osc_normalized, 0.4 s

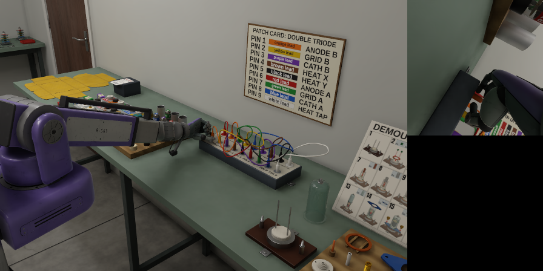R 789 8 53, 58 -77 -26, 79 61 -4, 8, tips 17 28 104, 17 68 105, 6 34 80, -8 29 71, -17 30 63. Base. Camera -298 -803 708, 70 56 -43, 63 -78 1

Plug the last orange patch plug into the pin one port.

[-0.030, 0.038, 0.072, 0.000, 0.000, 0.000, 0.84, 0.000, 0.000, 0.000, 0.002, -0.013, -0.002, 0.001, 0.008, 0.021, 0.001, 0.004, 0.015, -0.001, 0.005, 0.009, 0.000, 0.000, 0.000]
